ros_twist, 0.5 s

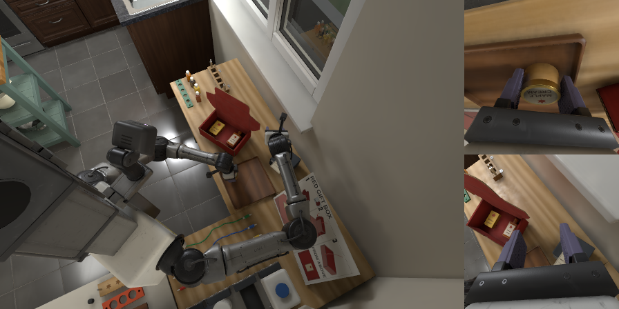R 682 -172 307, 64 42 -64, 54 -84 0, 54. L 484 -67 34, 11 -14 -98, 76 65 -1, 54. Base. Camera 114 -374 1333, 33 26 -91, 57 -82 -3

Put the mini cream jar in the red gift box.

right_twist: {linear: {x: 0.000, y: 0.000, z: 0.000}, angular: {x: 0.00, y: 0.00, z: 0.00}}
right_gripper: {position: 0.054}
left_twist: {linear: {x: 0.020, y: 0.018, z: 0.165}, angular: {x: 0.00, y: 0.00, z: -0.19}}
left_gripper: {position: 0.044}
cmd_vel: {linear: {x: 0.000, y: 0.000}, angular: {z: 0.000}}
